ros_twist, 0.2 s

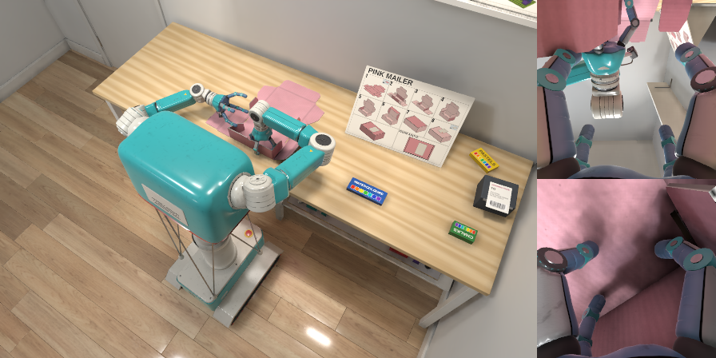R 383 -36 15, -1 0 -100, -100 -7 1, 75, tips 0 -44 123, 45 0 123, 0 44 123, -44 0 123. L 418 106 118, 8 -100 -3, 69 8 -72, 118, tips 0 66 123, 63 0 125, 0 -66 123, -66 0 123. Base. Camera -380 -684 1322, 41 34 -84, 58 -82 -5

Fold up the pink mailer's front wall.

right_twist: {linear: {x: -0.001, y: 0.001, z: -0.018}, angular: {x: 0.00, y: 0.00, z: 0.00}}
right_gripper: {position: 0.076}
right_thumb: {thumb_x: 0.000, thumb_y: 0.000, thumb_z: 0.000}
right_index: {index_x: 0.000, index_y: 0.000, index_z: 0.000}
right_middle: {middle_x: 0.000, middle_y: 0.000, middle_z: 0.000}
right_ring: {ring_x: 0.000, ring_y: 0.000, ring_z: 0.000}
left_twist: {linear: {x: 0.002, y: -0.012, z: 0.033}, angular: {x: 0.00, y: 0.00, z: 0.00}}
left_gripper: {position: 0.118}
left_thumb: {thumb_x: 0.000, thumb_y: 0.000, thumb_z: 0.000}
left_index: {index_x: 0.003, index_y: 0.000, index_z: -0.005}
left_middle: {middle_x: 0.000, middle_y: 0.000, middle_z: 0.000}
left_ring: {ring_x: 0.000, ring_y: 0.000, ring_z: 0.000}
cmd_vel: {linear: {x: 0.000, y: 0.000}, angular: {z: 0.00}}
